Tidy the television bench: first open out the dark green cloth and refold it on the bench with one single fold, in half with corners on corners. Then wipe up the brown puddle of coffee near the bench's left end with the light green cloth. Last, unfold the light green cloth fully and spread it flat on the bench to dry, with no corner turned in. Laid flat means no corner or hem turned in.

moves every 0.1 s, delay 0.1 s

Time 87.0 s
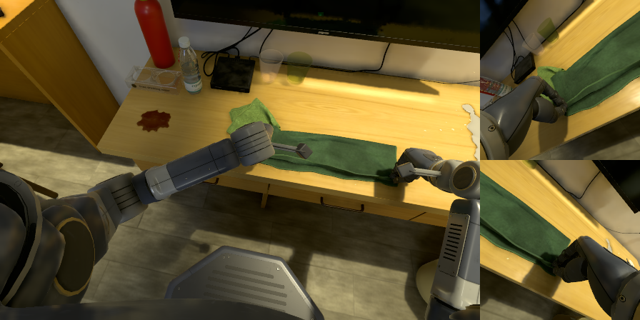C560 R603644320500600500519499598000t515539625i522550626m504549625r487547622l472549609e580626227 L513644339500600500481500402000t515459624i521454624m509447628r487453622l472451609e436619294

hold
hold
hold
hold
hold
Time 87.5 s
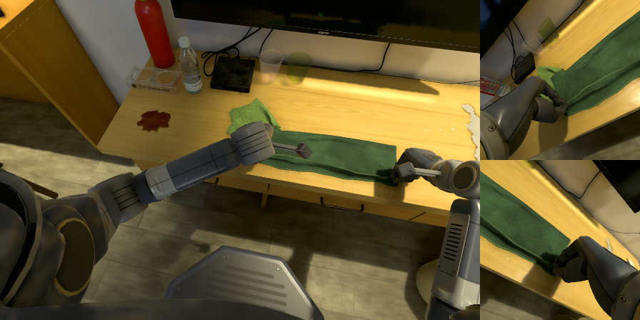C560 R603644320500600500519500598000t515539625i522550626m504549625r487547622l472549609e580626227 L513644339500600500481500402000t515459624i521454624m509447628r487453622l472451609e436619294

hold
R501500497504500499500 L497500497504500499500
R501500495507500498500 L495500495507500499500
R500500494508500498500 L495501494508500498500
R500502495507500498500 L496503495507500498500
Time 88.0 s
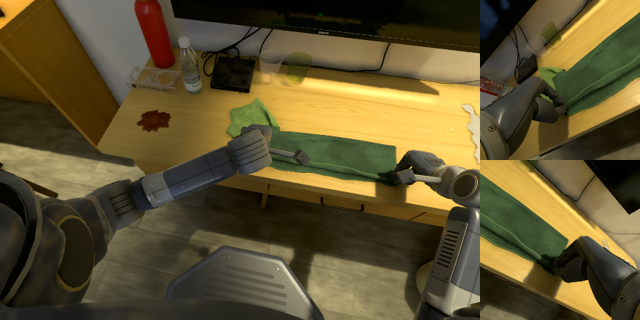C560 R603645319502600507519492598000t515539625i522550626m503549625r487547622l472549609e575628225 L512644338501600507481507402000t515459624i521454624m509447628r487453622l472451609e434620291

R500504495507500498500e460508506 L497504495507500499500
R500504495506500498500e459506510 L498504495506500499500
R500502497503500499500e475502508 L499503497
R500501499501500500500e493500503 L499502499501500500500
hold
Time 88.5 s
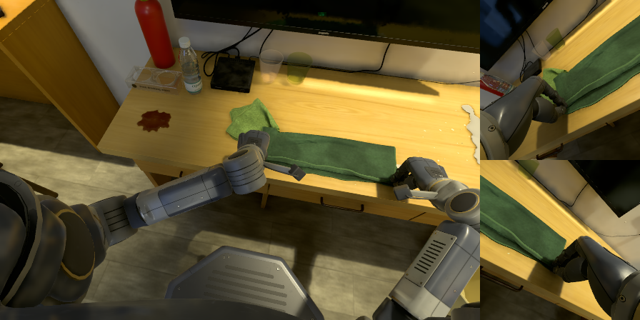C560 R603646318504598517519482597000t515539625i522550626m503549625r487547622l472549609e556632228 L512646336504598517481518403000t514459624i521454624m509447628r487453622l472451609e432624283

R500500499
hold
hold
hold
hold
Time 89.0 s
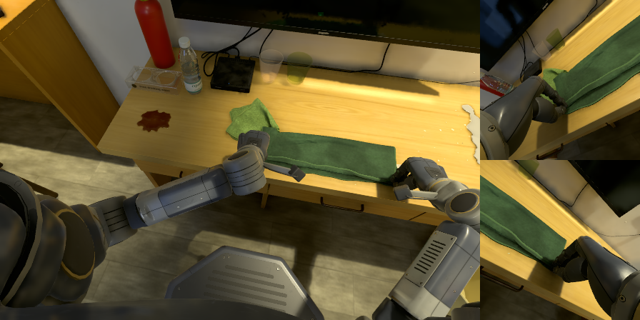C560 R603646318504598517519482597000t515539625i522550626m503549625r487547622l472549609e556631228 L512646336504598518481518404000t514459624i521454624m509447628r487453622l472451609e431624283

R500500499t504534483 L499501498t504470485
R500499497t503527489i497486494m501494497r500502500l500502500 L499500497t503477490i498509496m496511494r500498500l500498500
R499499495t501508496i498500499m501504499r500509500l499509500 L499500495t502494498i500497500m496501497r500493500l500493500
R499499493t501501499i499503499m500505499r500507500l500506500 L498501493t501502501i500492501m497499498r500493500l499491501
R498499490t501492500i501512500m500511500r500513501l500512500 L497501491t502510501i500486501m499491499r500491500l500490500
